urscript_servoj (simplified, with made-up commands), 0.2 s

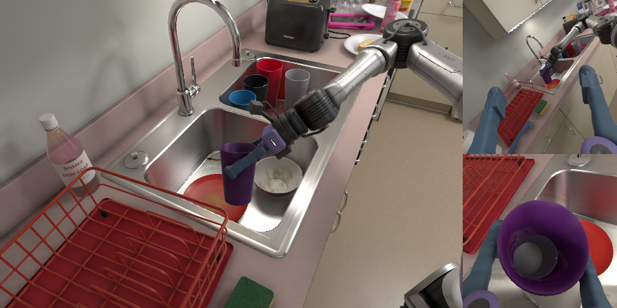R joints 86 108 -95 124 -136 40 86, 443 -554 243, 79 -22 -57, -51 -74 -43, 88. L joints 69 32 -18 107 -57 73 -35, 391 102 578, -11 -99 -10, -94 14 -31, 100. Torso joints 206. Camera 652 -119 732, -30 -66 -69, -89 45 -4
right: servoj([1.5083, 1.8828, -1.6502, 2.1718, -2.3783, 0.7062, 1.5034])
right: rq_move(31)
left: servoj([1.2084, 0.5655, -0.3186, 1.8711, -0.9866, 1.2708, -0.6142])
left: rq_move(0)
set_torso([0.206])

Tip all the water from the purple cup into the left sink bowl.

right: servoj([1.5705, 1.9081, -1.6890, 2.2781, -2.4203, 0.6915, 1.7621])
right: rq_move(98)
